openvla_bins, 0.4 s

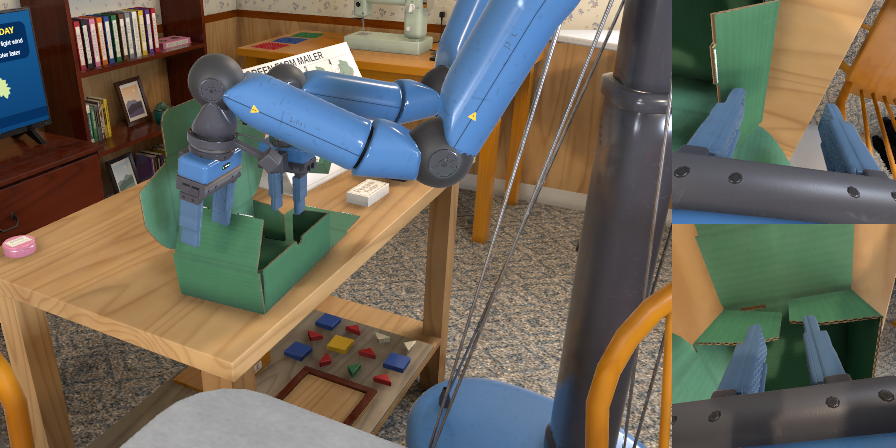R -89 -37 1265, -1 91 42, 92 17 -36, 36. L -194 3 1013, -15 86 48, -41 39 -83, 70. Base. Camera 1343, -1 -91 -42

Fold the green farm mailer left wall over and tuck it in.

128 128 128 128 128 128 103 141 142 166 128 128 128 190 128 128 128
